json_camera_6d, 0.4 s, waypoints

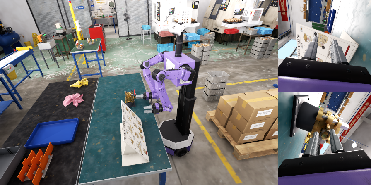R -18 47 1540, -99 9 -4, 0 -37 -93, 29. L 54 156 1318, -100 9 -3, 6 83 55, 36. Base. Camera 982, -6 -83 -55
{"right": {"position": [-0.018, 0.047, 1.540], "rotation": [0.100, 0.924, -0.370, 0.003, -0.372, -0.928], "gripper": 0.029}, "left": {"position": [0.054, 0.156, 1.318], "rotation": [-0.075, -0.547, 0.834, 0.058, 0.833, 0.551], "gripper": 0.036}, "base": [0.000, 0.000, 0.000]}

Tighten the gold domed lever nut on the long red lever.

{"right": {"position": [-0.018, 0.047, 1.540], "rotation": [0.101, 0.925, -0.366, 0.003, -0.368, -0.930], "gripper": 0.000}, "left": {"position": [0.054, 0.156, 1.318], "rotation": [-0.075, -0.546, 0.834, 0.059, 0.833, 0.551], "gripper": 0.036}, "base": [0.000, 0.000, 0.000]}
